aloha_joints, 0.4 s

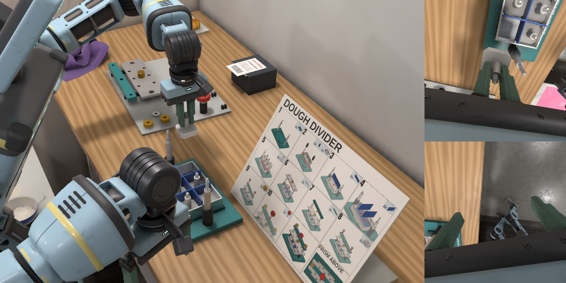R joints 142 64 -93 104 -76 105 -99, 468 -363 1058, 0 0 -100, -64 -77 0, 110. L joints 144 37 -106 106 109 -84 5, 481 162 998, 0 0 -100, -87 -49 0, 15. Torso joints 385. Base. Camera 577 -953 1789, -2 79 -61, 100 2 -1
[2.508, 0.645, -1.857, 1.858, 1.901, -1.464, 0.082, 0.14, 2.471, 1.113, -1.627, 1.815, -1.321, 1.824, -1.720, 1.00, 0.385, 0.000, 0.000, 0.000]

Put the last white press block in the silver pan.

[2.460, 0.495, -1.888, 1.812, 1.877, -1.376, 0.175, 0.00, 2.470, 1.113, -1.628, 1.816, -1.322, 1.823, -1.719, 1.00, 0.386, 0.000, 0.000, 0.000]
